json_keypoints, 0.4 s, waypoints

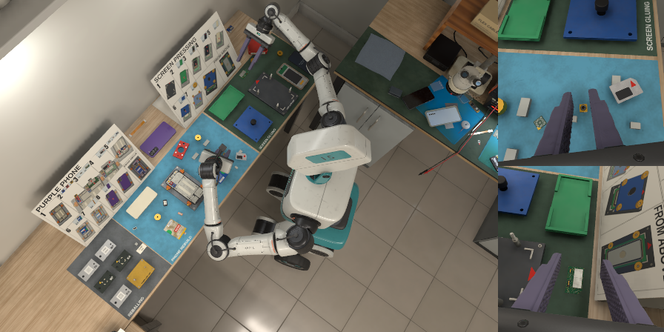R 492 -462 869, 20 62 -76, 95 -30 0, 56. L 438 -48 823, -4 -63 -78, -100 7 0, 23. Base. Camera 273 526 2499, 3 -31 -95, -94 -32 8
{"right": {"points": [468.5, -537.1, 959.4, 456.2, -450.8, 868.7, 528.3, -473.7, 868.7]}, "left": {"points": [443.6, 27.4, 916.2, 417.0, -46.4, 822.9, 459.6, -49.3, 822.8]}, "base": [0.0, 0.0, 0.000]}

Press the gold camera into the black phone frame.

{"right": {"points": [468.5, -537.3, 959.7, 456.2, -451.0, 869.0, 528.3, -473.9, 868.9]}, "left": {"points": [451.4, 24.2, 900.7, 417.1, -46.4, 807.4, 459.2, -53.8, 807.3]}, "base": [-0.1, 0.0, 0.000]}
